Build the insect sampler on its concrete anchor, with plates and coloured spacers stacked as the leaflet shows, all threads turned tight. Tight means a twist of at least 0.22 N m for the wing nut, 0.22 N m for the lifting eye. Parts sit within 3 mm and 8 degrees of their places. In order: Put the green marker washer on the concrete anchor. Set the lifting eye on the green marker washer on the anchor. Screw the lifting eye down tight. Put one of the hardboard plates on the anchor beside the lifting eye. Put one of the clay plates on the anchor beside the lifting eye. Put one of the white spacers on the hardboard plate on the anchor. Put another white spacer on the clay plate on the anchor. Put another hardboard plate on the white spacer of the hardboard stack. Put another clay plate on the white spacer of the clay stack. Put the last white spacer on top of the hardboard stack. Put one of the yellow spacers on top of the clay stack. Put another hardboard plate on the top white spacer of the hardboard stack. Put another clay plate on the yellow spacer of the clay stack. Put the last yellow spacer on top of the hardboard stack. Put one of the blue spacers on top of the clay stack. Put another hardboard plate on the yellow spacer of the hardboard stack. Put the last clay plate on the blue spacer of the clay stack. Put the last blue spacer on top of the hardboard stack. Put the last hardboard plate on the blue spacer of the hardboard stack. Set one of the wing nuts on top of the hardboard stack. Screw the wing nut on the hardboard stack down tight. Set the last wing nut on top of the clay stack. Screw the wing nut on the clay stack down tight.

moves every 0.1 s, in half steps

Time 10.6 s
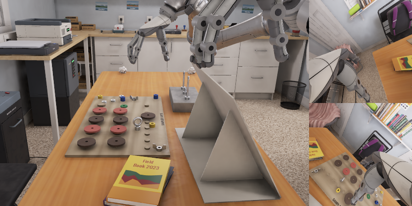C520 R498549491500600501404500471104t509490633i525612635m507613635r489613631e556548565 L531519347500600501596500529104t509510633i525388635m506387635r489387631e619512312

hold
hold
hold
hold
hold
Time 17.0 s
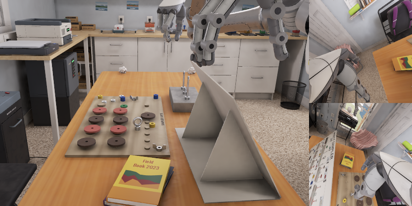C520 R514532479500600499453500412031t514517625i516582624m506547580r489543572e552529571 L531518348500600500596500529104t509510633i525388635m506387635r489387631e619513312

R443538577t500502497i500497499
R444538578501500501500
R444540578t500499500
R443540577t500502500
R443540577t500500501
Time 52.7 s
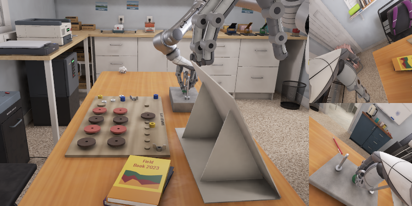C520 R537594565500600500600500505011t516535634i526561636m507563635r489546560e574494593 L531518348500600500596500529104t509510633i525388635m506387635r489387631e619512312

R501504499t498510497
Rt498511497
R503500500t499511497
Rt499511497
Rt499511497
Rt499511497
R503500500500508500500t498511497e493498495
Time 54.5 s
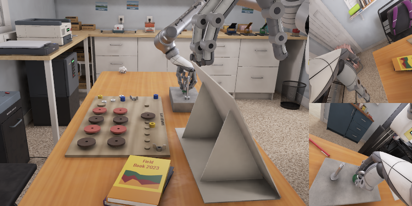C520 R537595565500600499593499463015t515532634i526562635m507565635r489546560e577492594 L531518348500600500596500529104t509510633i525388635m506387635r489387631e619513312

Rt499496500i500505500m500506500r500500501
Rt499496500i500509500m500508500r500498505
Rt500498500i500508500m500506500r500497507
Rm500502500r500497507
Rt500501500r500499506
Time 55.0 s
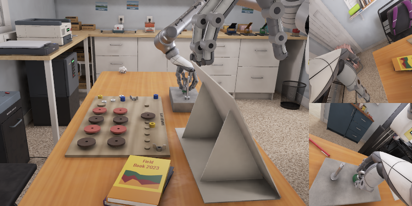C520 R537595565500600499593499463026t515529634i526571635m507572635r489543568e577492594 L531518348500600500596500529104t509510633i525388635m506387635r489387631e619513312

Rr500500504
hold
Rr500500501
Rr500500501
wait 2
R506488497t499497500i500504500m500504500
R510480496t499493500i500507500m500507500
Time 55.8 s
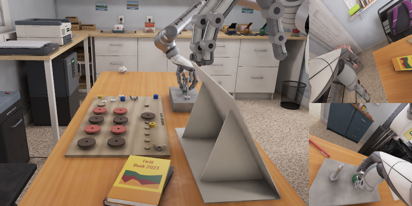C520 R538594565500600499593500463029t515528634i526574635m507574635r489543571e577492594 L531518348500600500596500529104t509510633i525388635m506387635r489387631e619513312

R513476496t499494500
R514478498501498501500
R519486509500486500500
R525494518500472500500
R528498518501472499500
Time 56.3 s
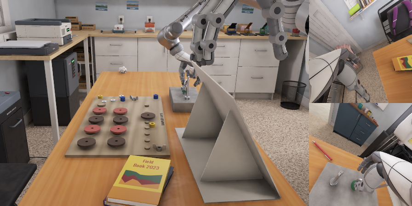C520 R542590567500600499597500475039t514523634i526578635m507579635r489543571e581489596 L531518348500600500596500529104t509510633i525388635m506387635r489387631e619513312

R526498511501480499500
R524498502500490500500
R524498497500496500500
R523498490t501505499
R518498484t501506499
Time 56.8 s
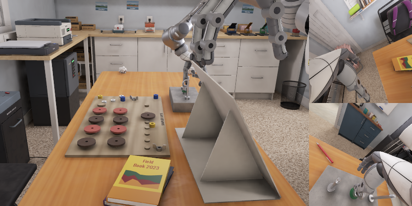C520 R548590567500600500598500482042t513520634i526578635m507579635r489543571e584488597 L531518349500600500596500529104t509510633i525388635m506387635r489387631e619513312

R514498479t501507499
R508498476
R501498475
R495500472
R490500474
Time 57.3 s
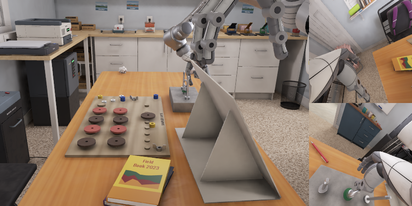C520 R549590562500600500598500481033t515529633i526578635m507579635r489543571e583488597 L531518349500600500596500529104t509510633i525388635m506387635r489387631e619513312

R482502478t499496500
R479502486t499494501
R478500493t499492501
R479500501t498490501
R481502506t498490501
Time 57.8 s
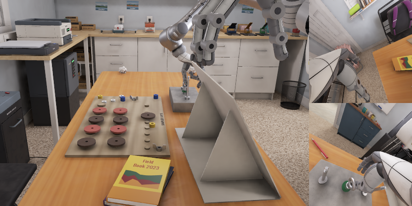C520 R544590560500600500598500482037t514526634i526578635m507579635r489543571e579490595 L531518348500600500596500529104t509510633i525388635m506387635r489387631e619513312

R484500515t498491501
R489500521t499494501
R495498524
R500498524
R505498523t500499500
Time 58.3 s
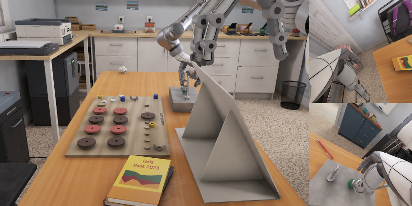C520 R541591564500600499598500482045t513517635i526578635m507579635r489543571e579491595 L531518348500600500596500529104t509510633i525388635m506387635r489387631e619513312

R512500522t500501499
R516500518t501504499
R521498514t501506499
R522498507500498500500t501508500
R524498500t501509500
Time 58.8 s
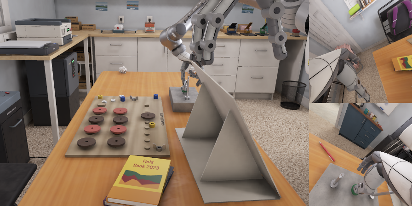C520 R545591568500600499599500483045t513517634i526578635m507579635r489543571e582489596 L531518348500600500596500529104t509510633i525388635m506387635r489387631e619513312

R523498492500496500500t502510499
R522498488500496500500t502510499
R516498482500496500500t502509499
R511498479500496500500
R504498475500494500500
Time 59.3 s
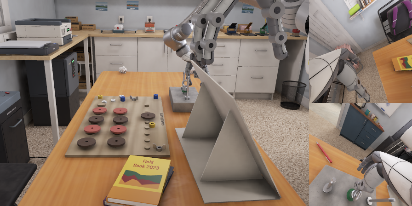C520 R549591565500600500599500486034t515528633i526578635m507579635r489543571e584488597 L531518349500600500596500529104t509510633i525388635m506387635r489387631e619513312

R498498474500494500500
R491498476t500498500
R487500480500496500500t499495501e472508488
R482500484500494500500t499493501
R481500491500494500500t498491501
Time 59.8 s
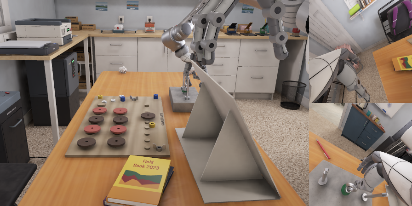C520 R546591560500600500600500490032t515530633i526578635m507579635r489543571e580489595 L531518348500600500596500529104t509510633i525388635m506387635r489387631e619512312

R480502499500494500500t498490501
R480502505t498489501
R482500513500496500500t498490501
R486498521500496500500
R492498524500496500500t499495500
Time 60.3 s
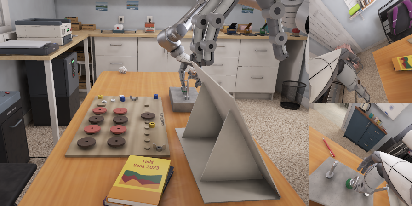C520 R542591563500600500600500494043t513519634i526578635m507579635r489543571e578491594 L531518348500600500596500529104t509510633i525388635m506387635r489387631e619512312

R496500522500496500500
R501500516t500499500
Rt500502500
Rt501504500
Rt501506500
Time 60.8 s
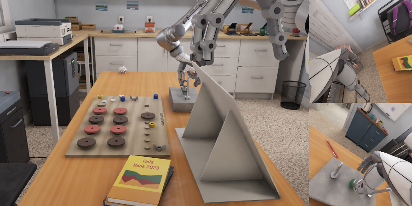C520 R541591565500600499600500496046t513516634i526578635m507579635r489543571e578491595 L531518348500600500596500529104t509510633i525388635m506387635r489387631e619512312

Rt501507500
Rt501508500
Rt501508499
Rt502509499
Rt502509499
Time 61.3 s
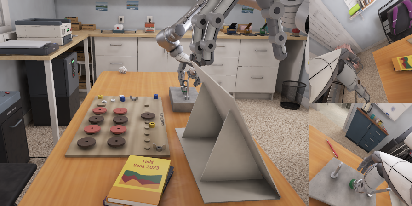C520 R541591566500600500600500496043t513519634i526578635m507579635r489543571e578491595 L531518348500600500596500529104t509510633i525388635m506387635r489387631e619512312

Rt502510499
hold
Rt502510499
hold
hold
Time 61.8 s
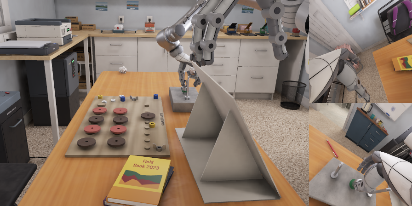C520 R541591565500600500600500496039t514523634i526578635m507579635r489543571e578491595 L531518348500600500596500529104t509510633i525388635m506387635r489387631e619512312

R507498507500498500500
R511498515
R515498519501496499500
R519498518
R522498512500496500500t501506498
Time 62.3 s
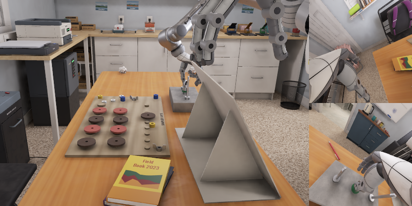C520 R544591569500600500600500498038t514524634i526578635m507579635r489543571e580490595 L531518348500600500596500529104t509510633i525388635m506387635r489387631e619512312

R524498505500496500500t501505498
R523498495500496500500t501504499
R522498488500496500500t500501500
R518498484500496500500
R514498479500494500500t500498500
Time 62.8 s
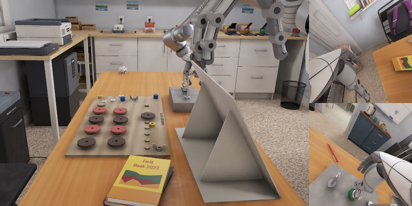C520 R548591568500600500600500502034t515528633i526578635m507579635r489543571e583489597 L531518348500600500596500529104t509510633i525388635m506387635r489387631e619512312

R507498478t499497501
R501498475500496500500t499496501
R495500474500494500500t499495501
R490500477500494500500t499494501
R484500482500494500500t499492501
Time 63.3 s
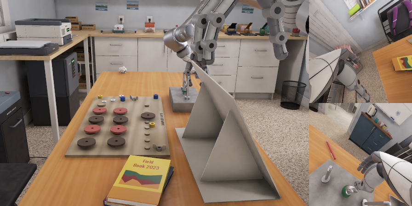C520 R548591563500600500600500506034t515528634i526578635m507579635r489543571e581490596 L531518348500600500596500529104t509510633i525388635m506387635r489387631e619512312

R481500488t499491501
R479502495500494500500t498491501
R479502503t499492500
R481500512500496500500t499494500
R485498516500496500500t499495500
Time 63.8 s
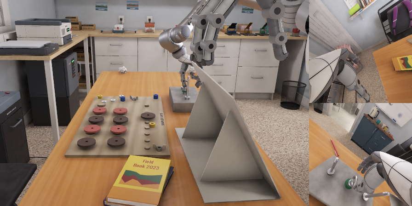C520 R543591562500600500600500510041t514521634i526578635m507579635r489543571e577491594 L531518348500600500596500529104t509510633i525388635m506387635r489387631e619512312

R489498521500496500500
R493498522500496500500t500498500
R498498524500496500500t500499500
R505498526500496500500t500502500
R512500522500496500500t501504500
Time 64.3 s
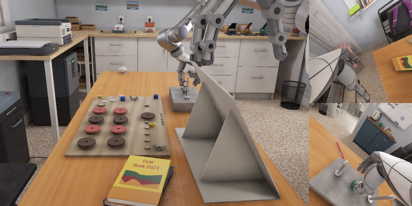C520 R541591568500600499599500514047t513515634i526578635m507579635r489543571e578491595 L531518348500600500596500529104t509510633i525388635m506387635r489387631e619512312

R516500518500496500500t501507500
R519498512501496501500t501508500
R522498507501496501500t502509499
R524498500500496500500t502510499
R523498492t502510499
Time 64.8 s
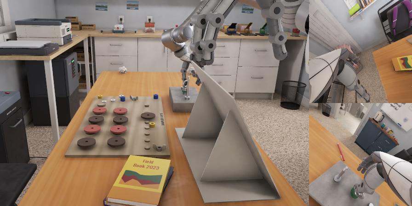C520 R546591571500600500598500518041t514521634i526578635m507579635r489543571e581490596 L531518348500600500596500529104t509510633i525388635m506387635r489387631e619512312

R520498487500496500500t502509499
R518498481500494500500
R511498476
R505498473500496500500t500499500
R498500474500494500500t499497501
